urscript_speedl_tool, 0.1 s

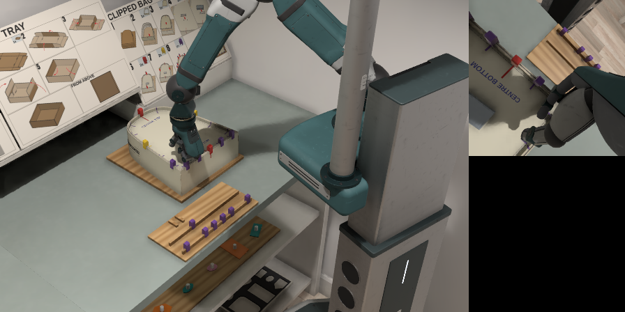R -139 1066 1406, -46 80 39, 61 60 -52, 14, tips 21 9 124, 20 38 112, 6 38 61. Base. Camera 1979, 0 60 80, 100 -1 0

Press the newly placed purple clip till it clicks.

speedl(in_tool([0.002, 0.017, 0.011, 0.00, 0.00, 0.00]), a=5)
rq_move(214)
set_thumb([0.000, 0.000, 0.000])
set_index([0.000, 0.000, 0.000])
set_middle([0.000, 0.000, 0.000])
set_base([0.000, 0.000, 0.00])
